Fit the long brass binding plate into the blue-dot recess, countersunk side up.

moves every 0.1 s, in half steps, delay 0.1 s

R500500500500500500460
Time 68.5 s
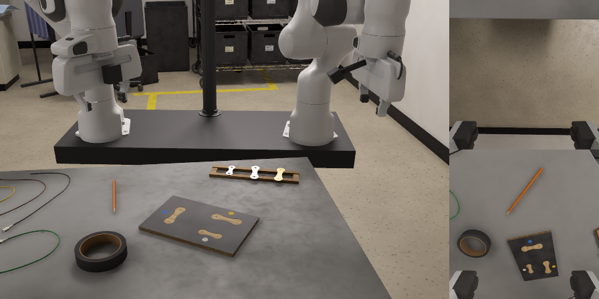C525 R436583483504600496564501577080e357510575 L583588489499600499489501599080e570492600

R507502502498502501500
R518506505497506500500
R539514511494512500500
R559524515491520502500
R579530521487526503500
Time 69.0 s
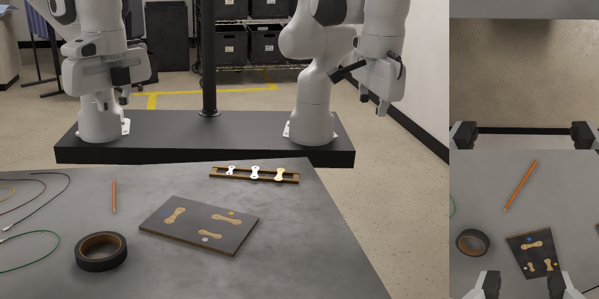C525 R444586485503600492571504570040e362508574 L583588489499600499489501599080e570492600

R592534526484530503500
R597538529483532502500
R599538528482532500500
R599538528480532499500
R600538526479532497500
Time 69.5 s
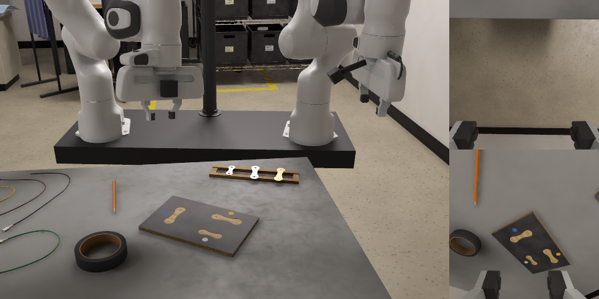C525 R468596492496598478587514547040e380503572 L583588489499600499489501599080e570492600

R602538528480530496500
R599536528479530494500
R599538528479530494500
R603538529479528494500 L500500500
R602538528478528493500
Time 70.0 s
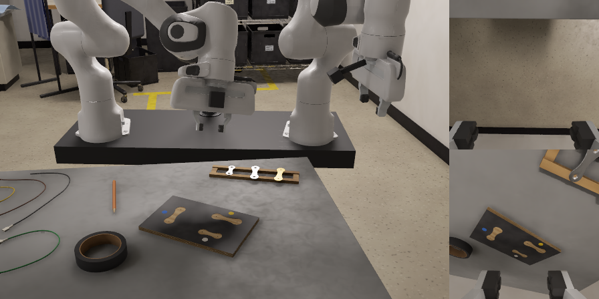C525 R498607500490592462598516512040e406509563 L583588489499600499489501599080e570492600

R600538529476528491500e574546469
R600538529478528490500
R600540529477528489500
R595536529478524490500
R583532525479520492500
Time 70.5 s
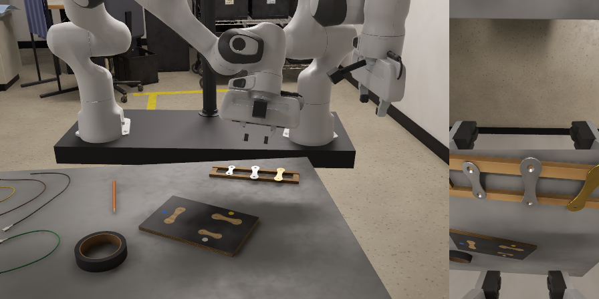C525 R526618508485584448598506482040e428523558 L583588489499600499489501599080e570492600

R561524515483516493500
R542516511489510494500
R521508506493504495500
R507504502
hold
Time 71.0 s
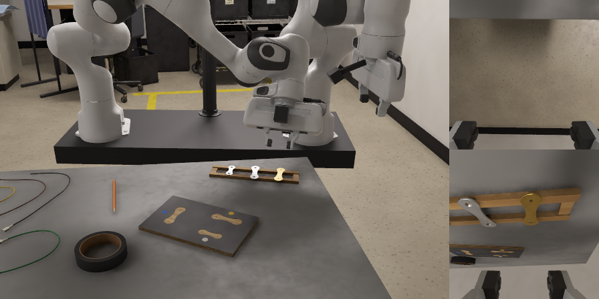C525 R536621510483580442596500472040e437529559 L583588489499600499489501599080e570492600

R500500500500500500500
hold
R500500500500500500491
R502506499
R500516494500498500500
R501534489500496500500
R501548483500496500500
R503554482500496500500
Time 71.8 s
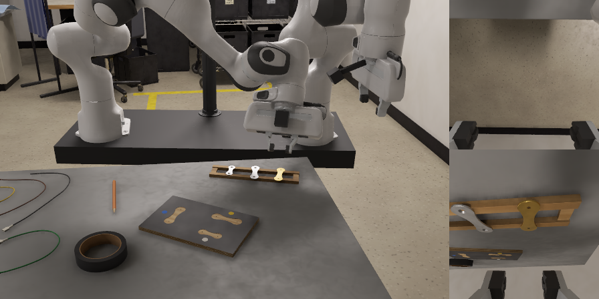C525 R536627509484580442597500474031e439533557 L583588489499600499489501599080e570492600

R502548485500496500500e507532483
R499536490
R499526493
R500514494
R500510500
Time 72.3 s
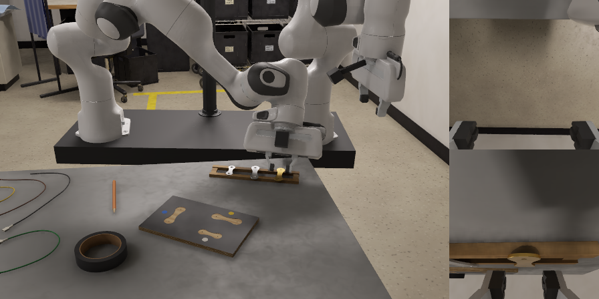C525 R536637505485580442597500476031e441539554 L583588489499600499489501599080e570492600

R500506500
hold
hold
R500498500500498500475
hold
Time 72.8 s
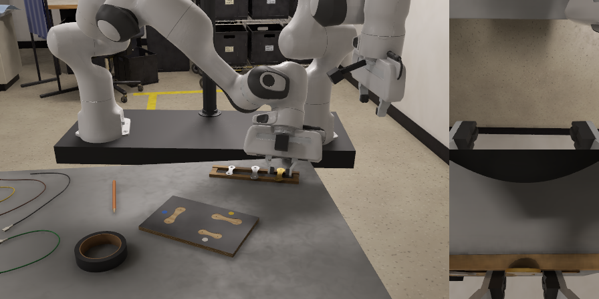C525 R536638505486580442597500476031e441540554 L583588489499600499489501599080e570492600

hold
hold
hold
hold
hold
